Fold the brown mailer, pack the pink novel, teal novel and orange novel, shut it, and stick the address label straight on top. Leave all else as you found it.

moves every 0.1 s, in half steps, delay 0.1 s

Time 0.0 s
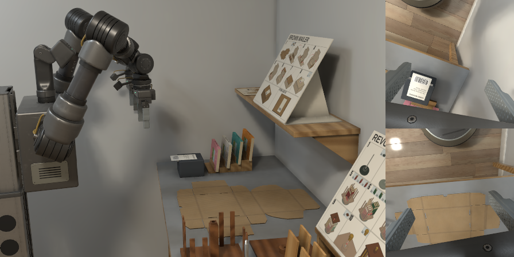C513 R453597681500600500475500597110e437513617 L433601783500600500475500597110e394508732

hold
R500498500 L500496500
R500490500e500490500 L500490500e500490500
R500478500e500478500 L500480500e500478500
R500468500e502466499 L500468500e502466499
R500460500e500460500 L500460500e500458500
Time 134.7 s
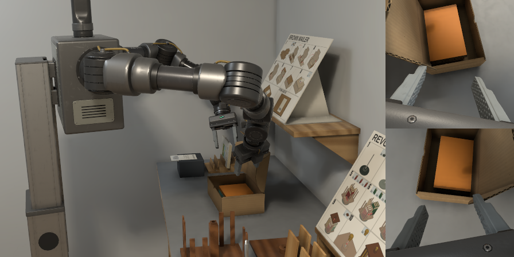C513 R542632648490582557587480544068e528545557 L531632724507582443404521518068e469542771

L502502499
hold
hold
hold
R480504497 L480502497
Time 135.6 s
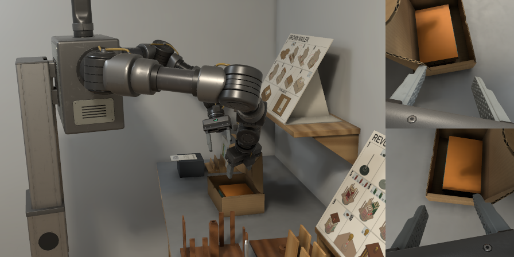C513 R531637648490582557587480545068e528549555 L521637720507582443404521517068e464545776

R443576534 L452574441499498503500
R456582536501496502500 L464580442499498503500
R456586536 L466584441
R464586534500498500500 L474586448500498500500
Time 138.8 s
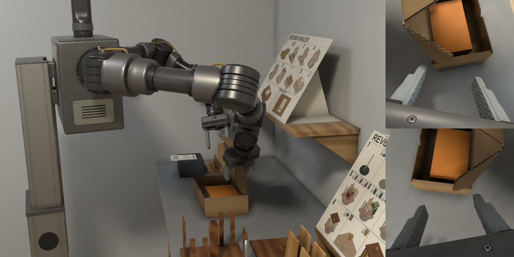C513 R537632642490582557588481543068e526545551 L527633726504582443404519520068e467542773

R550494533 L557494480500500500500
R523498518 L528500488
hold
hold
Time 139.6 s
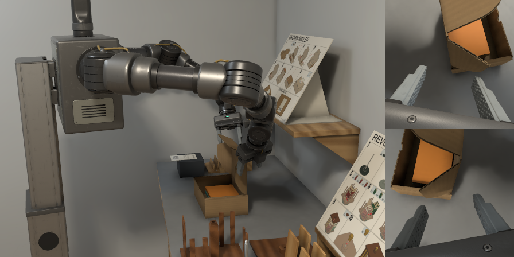C513 R544631647490582557588481543068e528544557 L535632723504582442404519520068e473543766

L499496498
hold
hold
hold
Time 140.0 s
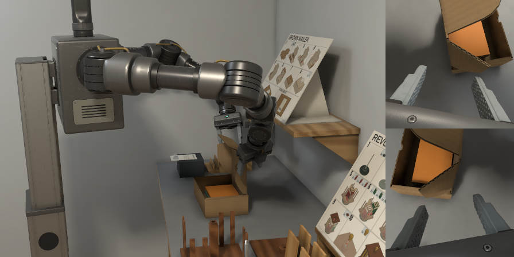C513 R544631647490582557588481543068e528544556 L535631723504582443404519520068e473543766

R498502505 L496502497501498497500
R497502513501500497500 L492502493500496496500
R495502521501498493500 L487504488502494495500
R491502527501496493500 L484504486501492493500
R484502531 L483502475
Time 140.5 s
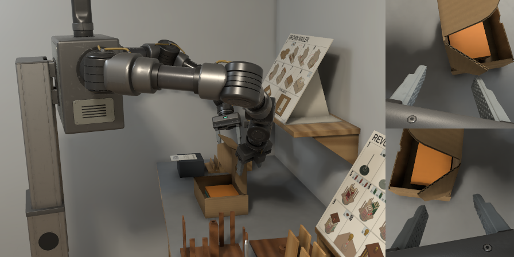C513 R544632649491582557588479543068e529545558 L534632722507582443404521518068e471543769

R478502531 L484500468499498498497
R479502533499500498497 L489500461500500500500
R482502534500500500488 L495500460500500500488
R489502531 L499500467
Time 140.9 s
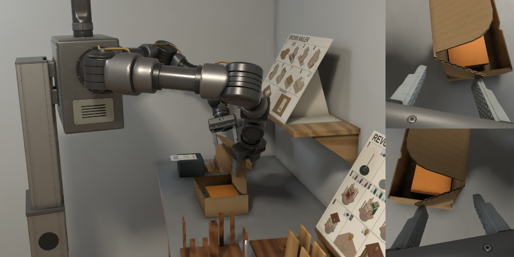C513 R540632656492582557586477545059e530546564 L531632715510582444404523516059e469544770

R494500523502500499492 L500502478500500500492
R496498513501498497500 L497500486499502498500
R489498505501498497500 L491500491
R474506498502500495500 L475506495502500495500
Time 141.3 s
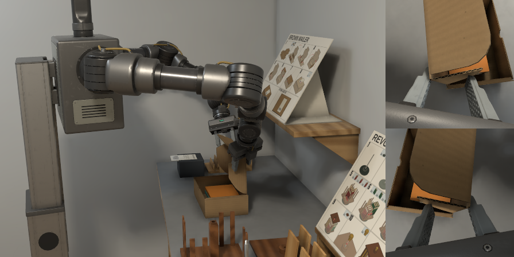C513 R538632660492582557586476545048e531546566 L530633710511582443404524516048e470544770

R463512494503502492500 L463512494503498492500
R470510493501502493500 L470510495501498493500
R486504498 L486504498
hold
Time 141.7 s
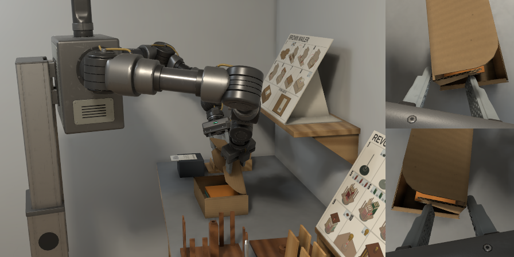C513 R533634659497582558585472544048e530548564 L525634710515582444405528516049e466545774

hold
hold
R484510499501494493500 L487510496501506493500
R470520498501490484500 L471520492503512485500
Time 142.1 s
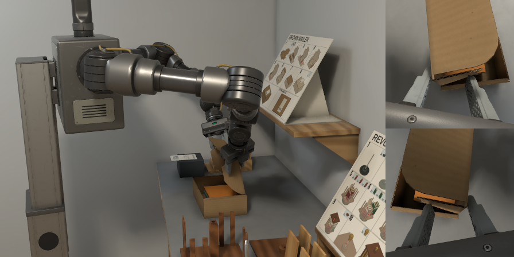C513 R533634659497582558585472545048e530549564 L525634710515582444405528516048e465545775

R460532496501488479500 L462530492505514479500
R464538496500488478500 L464536496505512479500
R469544496501486479500e495532503 L469544496505512479500
R475546495501486479500e495532503 L474546498505514479500
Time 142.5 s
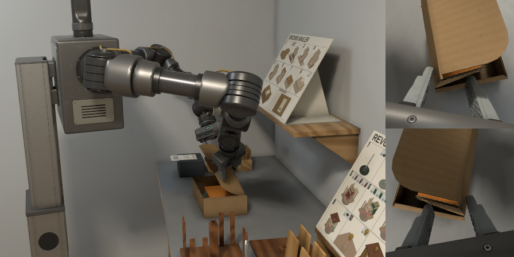C513 R526640658503581558577462550048e529553563 L519640709520581446411538525049e462548777

R479546495500488482500 L479546497505512484500
R485542497498490487503 L483536502505510488490
R487528497499494494500 L478492523
R487518496499498498514 L467448541503498496472e460452541
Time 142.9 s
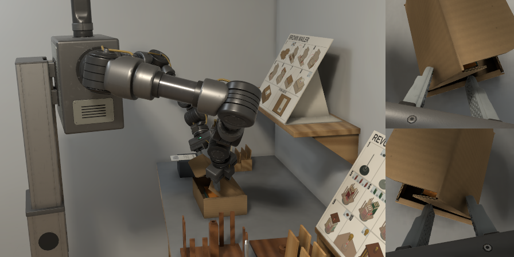C513 R522648657508581559567452557048e528559563 L514648708525581447419547534048e459554779

R482514491 L446428530507488496500
R480514488500500500521 L428436499512478496477
R480518483 L427456459513476498500
R486518482500500500523 L445476427511478499500
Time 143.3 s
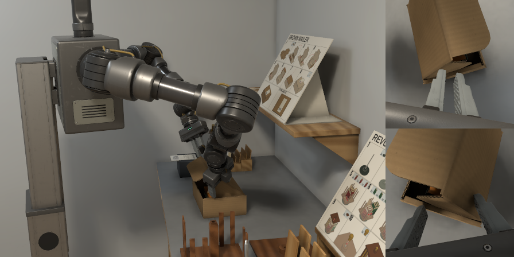C513 R519651656508580559566451557077e527562562 L504637713531582453418548530007e450545787

R498520487 L470496405509482500500
R512518496 L488512394506486499493
R516518501 L498518391506490499500e603522398
R517516503 L496518396504492500500e597512387
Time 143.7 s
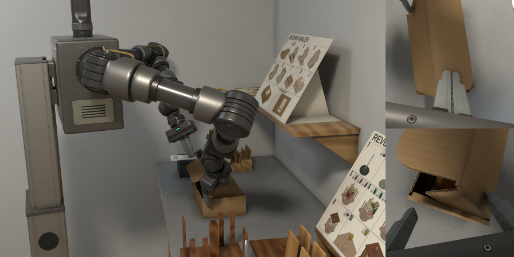C513 R518654654508580560566451557100e526565560 L496635696537585463415547522000e462547778

R513512503 L496514412504492498500
L497510437
R504504500 L498506465502496499500
hold
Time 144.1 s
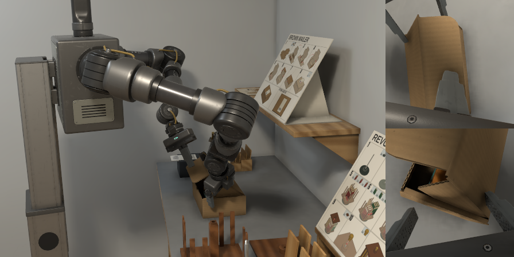C513 R521656654508580560566450557101e525566561 L496638677540585467414547519000e477549758

L501500502500500500500
hold
hold
hold
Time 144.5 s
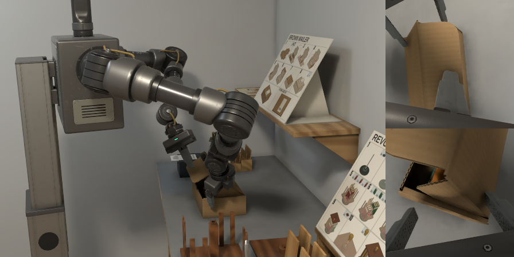C513 R521656654509580559566451557100e526566561 L496638676540586467414547518000e479550756

R497506499 L487530505500502500500
R496508500498502501500 L477556512
L488558513
R497506499 L511540508500502500500
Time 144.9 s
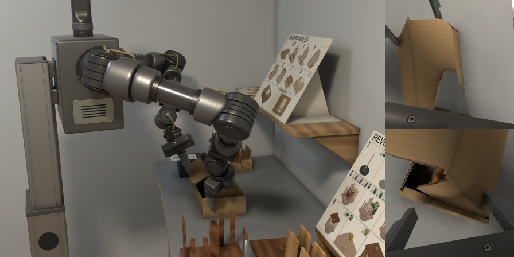C513 R521657654509580559566451557101e525566561 L493644677540586467414547519000e476556758

L522528504
R497506499 L526522502
L526516502
R497508499 L526512502
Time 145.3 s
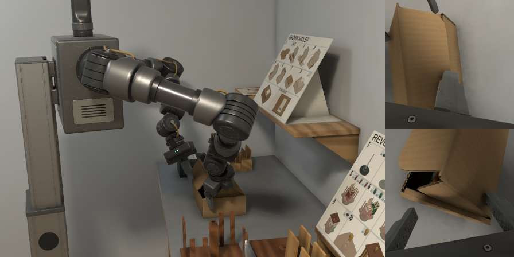C513 R520657654509580559566451556101e525567561 L496651678539586467414547520000e474561760

R497510499 L521510503
R495512498 L514514502
R495514498 L507516501
R495518498 L503516501
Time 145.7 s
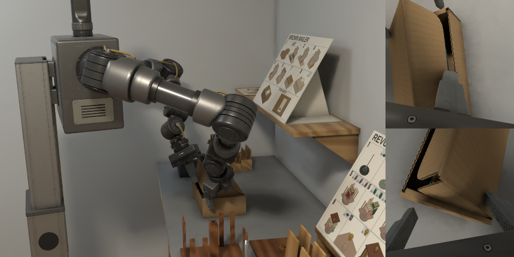C513 R520658654510580560566450556101e525567561 L500653679539586467414547520000e474563760

R495520498 L500512500
R493522499 L497508499
R495522498 L497506499
R495524498 L496504500
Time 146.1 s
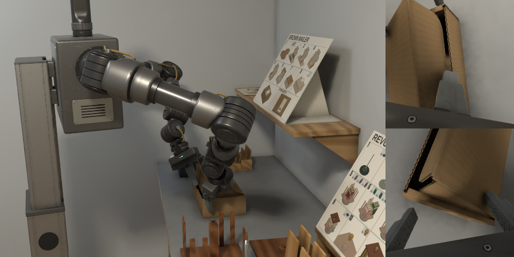C513 R519659654511579560566449555102e524569561 L500656679539586467414547520000e473565759

R495524498 L491500500
R495522498 L485498501
R496522497 L471490508e493496513
R497516499 L457484522e484490526
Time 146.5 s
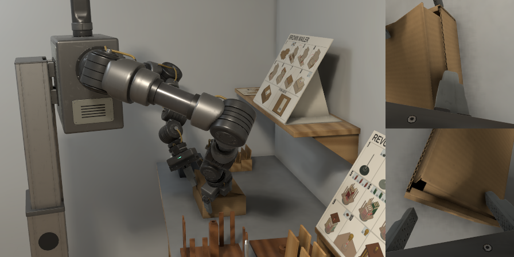C513 R519662654510579560566449556101e524571561 L498656678539586467414547520000e472566760

R499514498 L451468545e468478552
R500514500 L452454569e451462575
R500516500 L462448589e435448589
R500516500 L473446597e415452593
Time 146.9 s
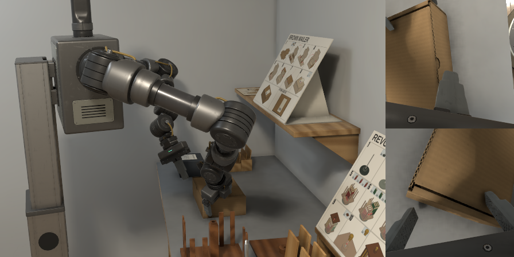C513 R518664654509580559566450556101e524572562 L488650687540586467414547520000e466561769

L479456587e409468585
R501508497 L482470565
R504470494 L490486539
R508432489495502507482
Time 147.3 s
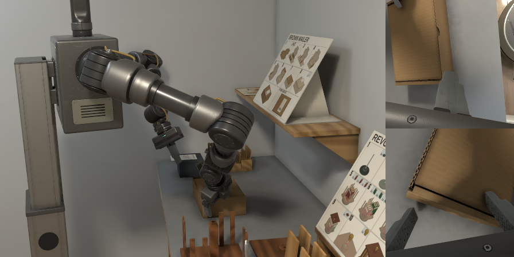C513 R518664654510580560566450556101e524571561 L483641705540586467414547520000e448553787

R516420496497510513500
R519438502497518521468e519442506
R519460511496524527500
R522476516496526527477
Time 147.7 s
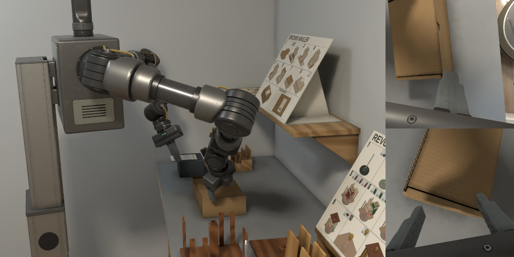C513 R522651653507582557575458551065e527560561 L483640705539586467414547520000e448553787

R522484516497526529500
R522486513497526529477
R520484512496526527500
R519482515496526527477
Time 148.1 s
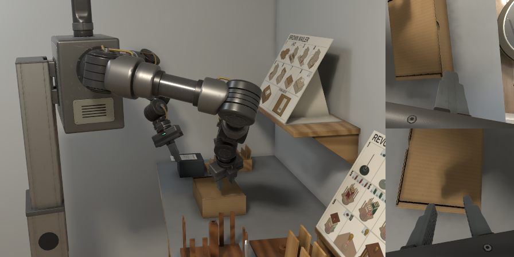C513 R526648656500584555590476536028e529557565 L483641706539586467414547520000e448553787

R519484515497526529500
R519484515498526526486
R515488512497522521500
R512490510497516517500
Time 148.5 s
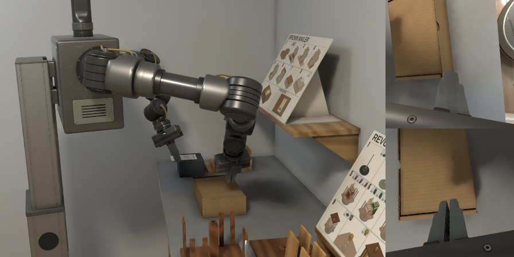C513 R529645659495585553597492521000e529556567 L483641706539586467414547520000e448553787

R506494504
hold
hold
hold
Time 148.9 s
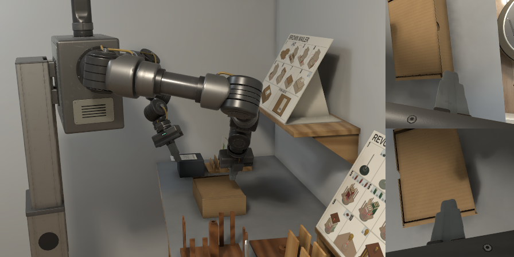C513 R531643660492585553599500514000e530555569 L483641706539586467414547520000e448553787

hold
L500500496498498501500
L499500489494496501500
L499500480488492504500e493520499
L500500473485488505500e493526499
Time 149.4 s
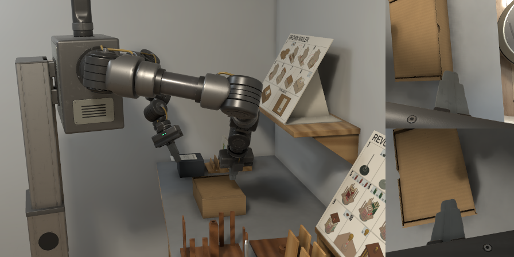C513 R531643660492585553599500515000e530555569 L483641704539585465413547517000e448554787

L501500466480486506500e492530497
R500500500 L501498459477484507500e487538497
L501496454473480509500e483546497
L504494451470476511500e480552497
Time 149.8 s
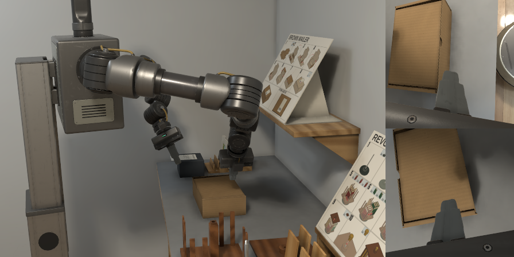C513 R531643660492585553599500515000e530555569 L483640697539582457410544501000e446560787

L504492451464474514500e473554496
L507490452460470514500e466558495
L509486453458466515500e461562495
L511484456457464517500e458566492
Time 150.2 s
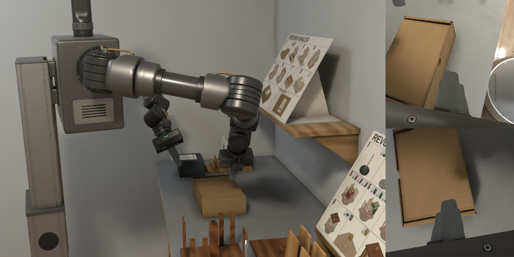C513 R531643660492585553599500515000e530555569 L484639687542573446409532473000e442571786

L514482461455462521500e451566491
L517482471451460523500e443566489
L520482478449456524500e435566488
L521484492449456524500e430562486
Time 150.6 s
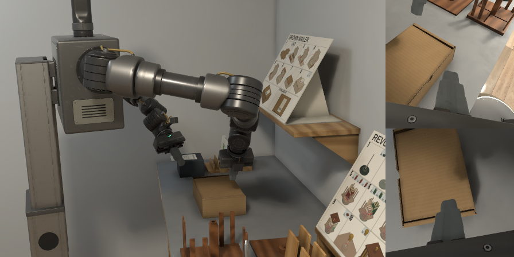C513 R531643660492585553599500515000e530555569 L488635679548560436418504443000e432584784

L522484504447454525500e425560485
L523488519447452525500e418556484
L524492533448450526500e412552482
L520498548450450525500e409544481
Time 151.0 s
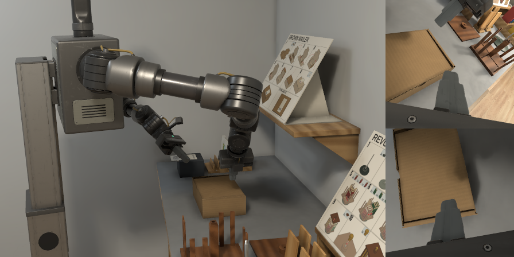C513 R531643660492585553599500515000e530555569 L492632681560546434443467425000e418596781

L518504561450448525500e407538480
L511510575452448525500e404530479
L503514586455448521500e402522480
L497518596456450520500e402514480
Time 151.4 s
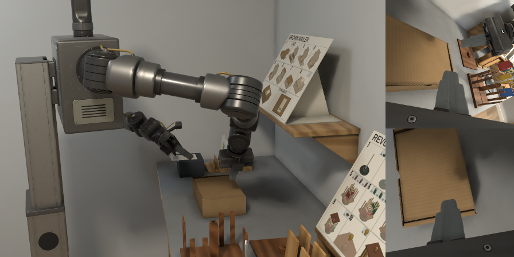C513 R531643660492585553599500515000e530555569 L495633695574537444480433428000e400603777

L489522602460450518500e404508479
L481524608462452517500e407500480
L470526612465452515500e408494482
L463524613468454512500e412488482
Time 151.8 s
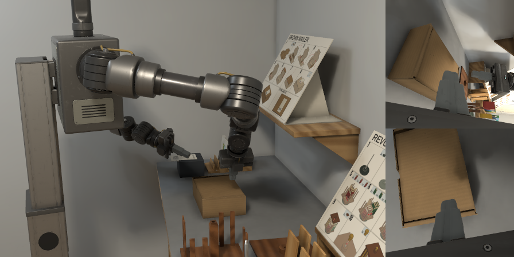C513 R531643660492585553599500515000e530555569 L492638716586534462511415449000e380604774

L456522612471456510500e417482482
L453518610473460509500e425478485
L450516604477462507500e430474486
L448514601480464506500e435474486
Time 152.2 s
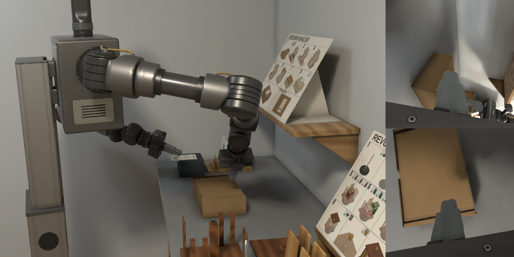C513 R531643660492585553599500515000e530555569 L482643741592535483531408476000e360599770

L448508592484468504500e442472487
L447506585487472505500e447472489
L451500576490474503500e455472491
L454500568490478503500e461474493
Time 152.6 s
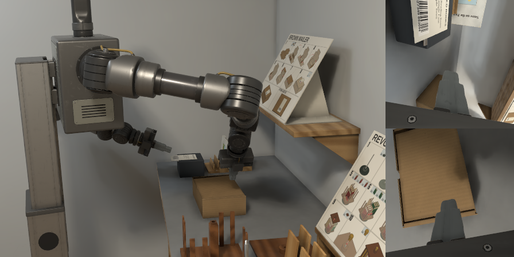C513 R531643660492585553599500515000e530555569 L472644757593537497536407491000e351594769

L459496561491480500500
L466496551493484499500
L472496541496486500500
L478496531497490499500
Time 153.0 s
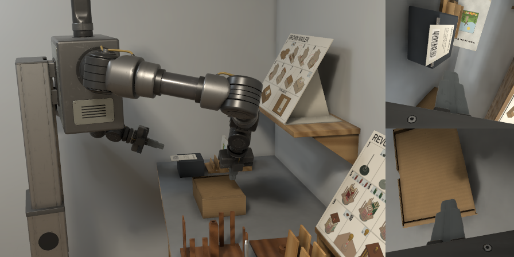C513 R531643660492585553599500515000e530555569 L464643770592537507537407502000e343588768

L484496522498494501500
L489498514500496500500
L496498505500498500500
hold
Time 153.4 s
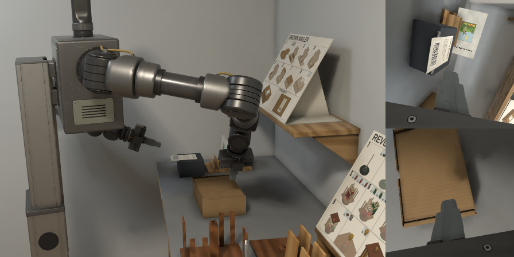C513 R531643660492585553599500515000e530555569 L461643773592538510537407504000e342586768

hold
hold
L505510502500500500510
L512522501500500500517
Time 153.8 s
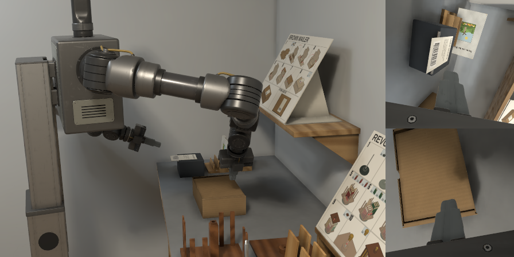C513 R531643660492585553599500515000e530555569 L461642773592538510537407504000e342586768

L519534502
L523544502500500500520
L526548502
L529546503
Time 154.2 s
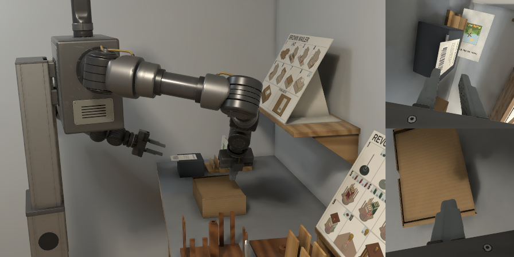C513 R531643660492585553599500515000e530555569 L465650774592537510537407504029e345592766

L538536503
L545526504
L541514506
L530508505500500500485
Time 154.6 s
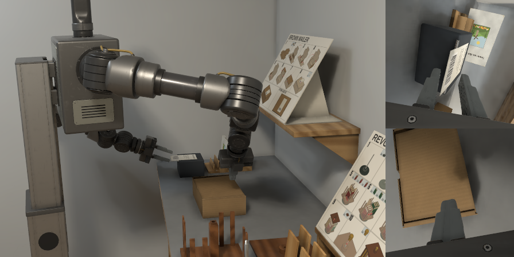C513 R531643660492585553599500515000e530555569 L473657774592537510537407504029e353600764

L516502501
L504498500
Le503492510
Le506484521
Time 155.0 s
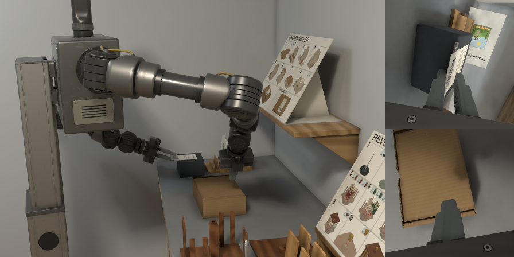C513 R531643660492585553599500515000e530555569 L476657775592537510537407504014e356602764

L500500500500500500486e510480529
Le508484521
L500498500
hold
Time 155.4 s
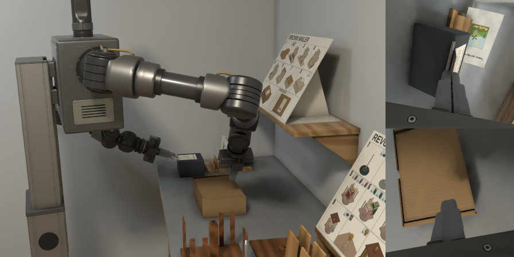C513 R531643660492585553599500515000e530555569 L476656775593536510536407504000e357599768

hold
L500498500
L502492499
L504480500
L507470501
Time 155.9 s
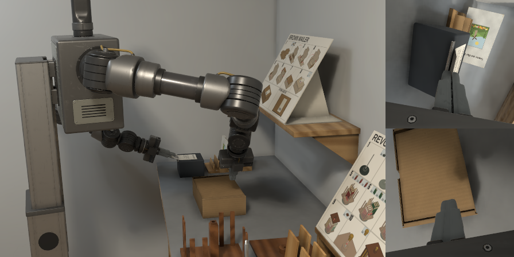C513 R531643660492585553599500515000e530555569 L476656775592537510537407504000e357598769

L512460501
L512454501
L512450501
L509446500
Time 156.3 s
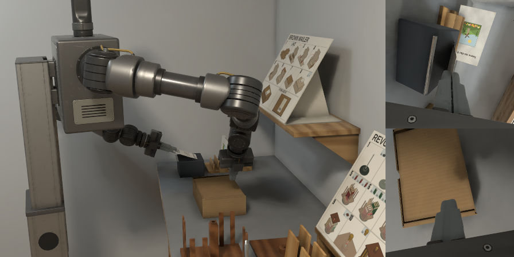C513 R531643660492585553599500515000e530555569 L478648775592537510537407504000e357595772

L506442481
L505438457
L516454429500498500500
L531474410
